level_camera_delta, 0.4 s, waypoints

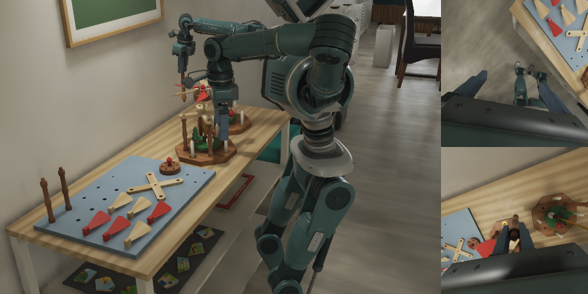R -181 522 1925, -14 99 9, 52 0 86, 20. L -9 455 1095, 0 100 0, -13 0 99, 110. Base. Camera 1613, -1 42 91, 100 3 0

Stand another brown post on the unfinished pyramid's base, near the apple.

R586394549499512499480 L500500500 B500500500
